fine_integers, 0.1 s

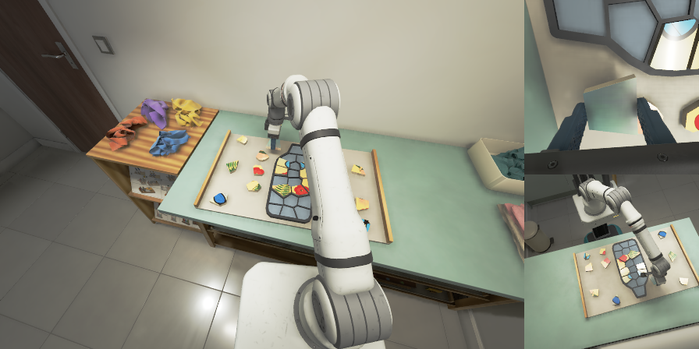R 715 162 76, 0 1 -100, -99 11 0, 55. Base. Camera -1 157 739, 62 5 -79, 9 -100 0
71465,16221,7640,-20947,23316,72,5489,0,0,0

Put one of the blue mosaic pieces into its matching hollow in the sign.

72247,10471,7396,-20964,23336,30,3761,2,1,1
